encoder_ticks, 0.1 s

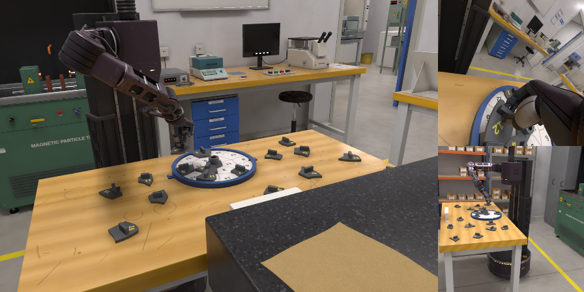R joints 94 30 -129 118 112 -27 -54, 311 -5 101, -4 -1 -100, -44 90 1, 6, tips 12 29 104, 20 47 106, 5 48 105, -9 35 47, -18 35 43. Torso joints 699. Base. Camera 1172 -615 497, -69 63 -36, 69 73 -3
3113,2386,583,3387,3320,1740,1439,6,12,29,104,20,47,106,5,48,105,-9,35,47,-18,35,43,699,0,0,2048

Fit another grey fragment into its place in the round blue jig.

3143,2261,494,3398,3213,1906,1707,0,14,40,101,18,40,103,5,44,103,-9,35,48,-18,34,43,699,0,0,2048
